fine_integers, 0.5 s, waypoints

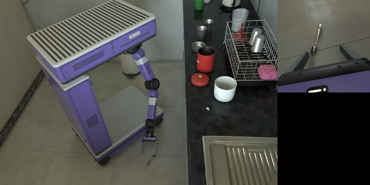R 36 -421 33, -45 -37 -81, -67 74 4, 110. Camera -570 -1403 1859, 38 62 -69, 78 -61 -12
3644,-42130,3311,9257,-23577,2538,10994

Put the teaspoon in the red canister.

2942,-44554,4719,9558,-23558,2811,3289
